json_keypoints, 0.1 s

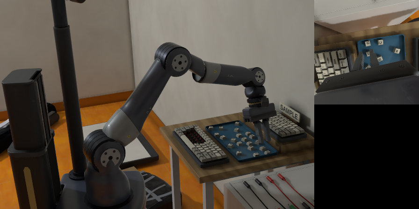R 606 194 50, 15 -31 -94, -89 -45 0, 20. Camera 300 -1347 816, -4 93 -37, 100 2 -6
{"arm": {"points": [587.3, 231.0, 162.9, 623.4, 203.4, 50.0, 587.9, 185.3, 50.2]}}

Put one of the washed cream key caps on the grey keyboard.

{"arm": {"points": [586.5, 229.3, 156.9, 622.5, 201.6, 44.1, 587.0, 183.5, 44.2]}}
